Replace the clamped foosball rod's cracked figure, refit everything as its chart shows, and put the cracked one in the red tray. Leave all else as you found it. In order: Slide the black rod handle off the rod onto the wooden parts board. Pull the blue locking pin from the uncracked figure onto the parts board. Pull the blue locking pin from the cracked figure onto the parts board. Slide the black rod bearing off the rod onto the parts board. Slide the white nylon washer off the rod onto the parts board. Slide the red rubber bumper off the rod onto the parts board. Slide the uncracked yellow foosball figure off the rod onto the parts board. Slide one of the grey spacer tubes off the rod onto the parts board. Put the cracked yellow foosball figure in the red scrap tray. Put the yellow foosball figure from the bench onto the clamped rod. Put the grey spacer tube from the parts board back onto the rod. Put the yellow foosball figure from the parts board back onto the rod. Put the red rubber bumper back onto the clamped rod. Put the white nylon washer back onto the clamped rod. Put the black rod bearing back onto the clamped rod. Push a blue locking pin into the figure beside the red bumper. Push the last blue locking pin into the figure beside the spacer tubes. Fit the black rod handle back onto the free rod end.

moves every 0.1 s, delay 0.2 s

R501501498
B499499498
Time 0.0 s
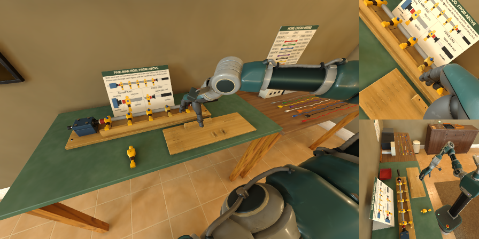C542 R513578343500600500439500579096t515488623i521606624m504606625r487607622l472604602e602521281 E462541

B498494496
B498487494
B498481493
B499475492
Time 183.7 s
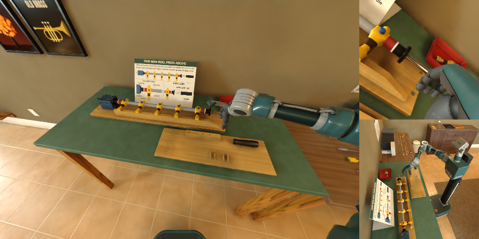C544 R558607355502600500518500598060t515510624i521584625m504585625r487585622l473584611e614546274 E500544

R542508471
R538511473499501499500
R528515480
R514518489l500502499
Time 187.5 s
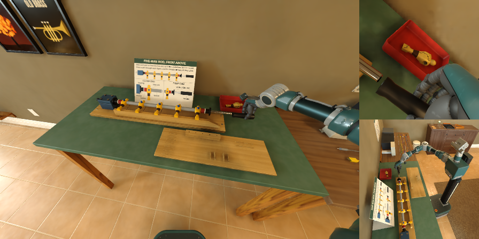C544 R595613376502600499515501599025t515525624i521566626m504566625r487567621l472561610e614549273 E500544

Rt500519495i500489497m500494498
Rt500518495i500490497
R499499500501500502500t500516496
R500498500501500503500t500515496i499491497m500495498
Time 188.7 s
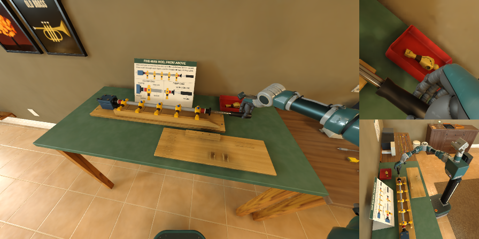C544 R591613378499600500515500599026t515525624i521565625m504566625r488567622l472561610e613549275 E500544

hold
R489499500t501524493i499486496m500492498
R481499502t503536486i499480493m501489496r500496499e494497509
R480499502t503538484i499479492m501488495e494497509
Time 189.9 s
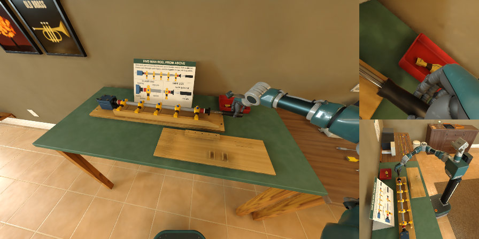C544 R579613380500600500516500599024t513526624i520565626m504566626r487567622l472560610e608548281 E500544

hold
hold
hold
R489499500
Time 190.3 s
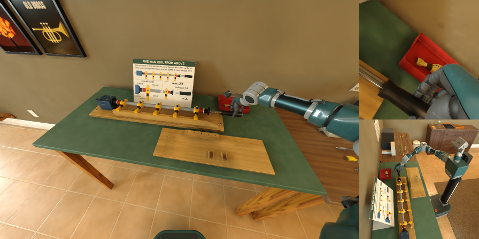C544 R578613380500600500517500599024t512526624i519565625m504566626r486567622l472560610e607548282 E500544

R494499499
R498499499
R501499499
R503499498
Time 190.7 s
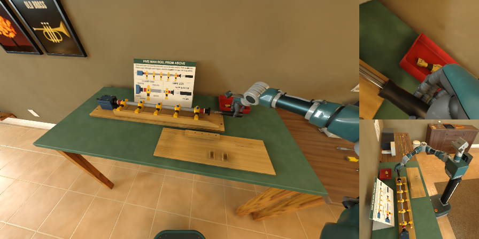C544 R579613380500600500516500599024t512526624i520565625m504566626r487567622l472560610e608548281 E500544

R504500498
R504500499
hold
R502500499
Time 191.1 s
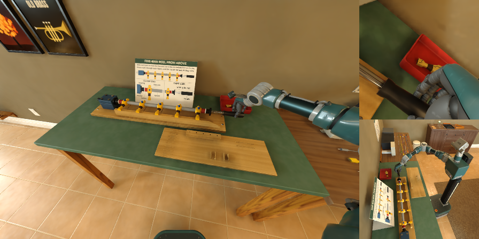C544 R581613379499600500515500599024t514526624i520565626m504566625r487566622l472560610e610548280 E500544

hold
Rt502530490i500483495m500491497r501496499
Rt500511498i500494499m500497499r500499500
Rt500499500i500501500m500501500r500501500l500501500
Rt500499500m500501500l500502500
Rt499499500i499502500m500502500r500502500l500503500
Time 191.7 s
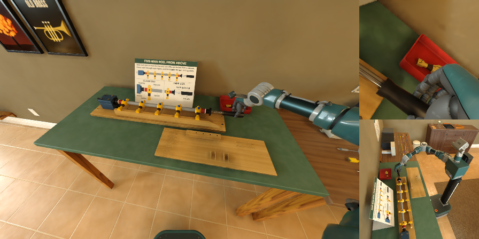C544 R581613379499600500514500599025t514525624i521565626m504566626r488566622l472560610e611548279 E500544

Rt499499500i499502500m500502500r500503500l500503500
Rt499496499i500505499m500505499r500506500l500507500
Rt500491499i501510499m500510499r500510500l501513500
Rt500491500i501511500m500510500r500510500l501514500
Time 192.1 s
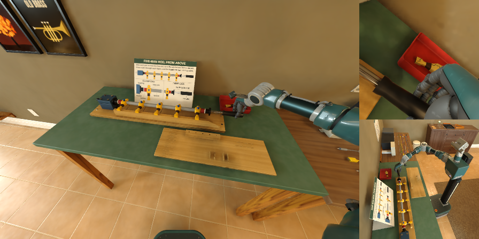C544 R582613379499600500515500599030t515522625i520568626m504568626r487568622l472563610e610548279 E500544

Rt500495500l500513499
Ri500503500
hold
R499497499l500501500
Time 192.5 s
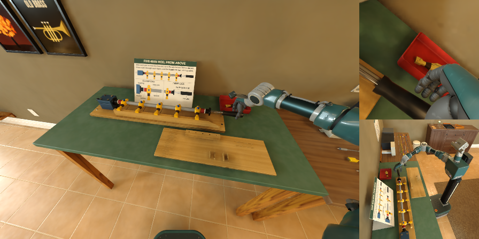C544 R582613379499600500515500599050t515514624i521579626m504579625r487579622l473578610e610548279 E500544

R499486499
R499474498
R500461491e504487492
R500454482e508485484
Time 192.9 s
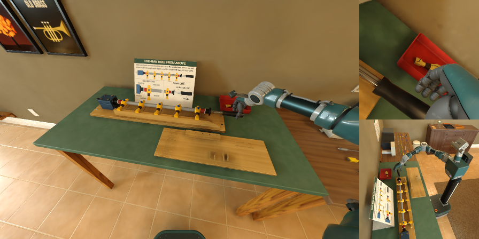C544 R582611379499600500515500599050t514514624i521579625m504579626r487580622l472582609e611548279 E500544

R501458469e514491474
R503467457e518498466
R504474453e518502463
R503479455e515504465
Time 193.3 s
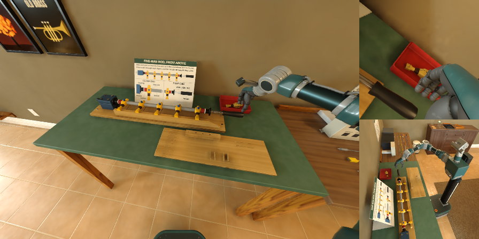C544 R583593372499600501515500599050t514514624i521579625m504579626r487580622l472582609e615543271 E500544

R502485465
R500490476
R499495488
hold
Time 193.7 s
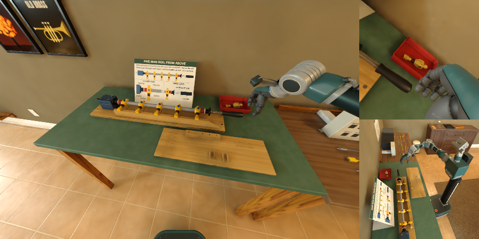C544 R584584354499600501515499599050t514514624i521579625m504579626r487580622l472582609e621544257 E500544

hold
hold
hold
hold
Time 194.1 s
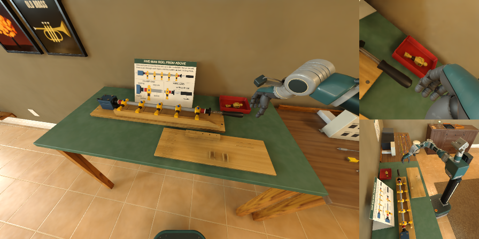C544 R584583351499600500515500599050t514514624i521579625m504579626r487580622l472582609e622545255 E500544

hold
hold
hold
hold
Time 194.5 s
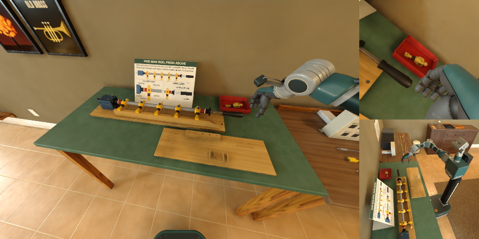C544 R584583351499600500515500599050t514514624i521579625m504579626r487580622l472582609e622545255 E500544

hold
hold
hold
hold
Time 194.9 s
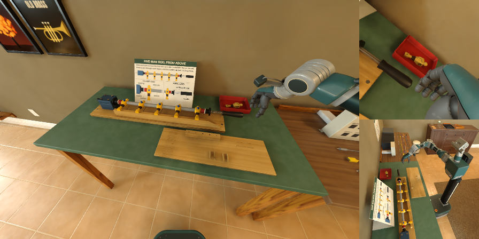C544 R584583351499600500515500599050t514514624i521579625m504579626r487580622l472582609e622545255 E500544

done
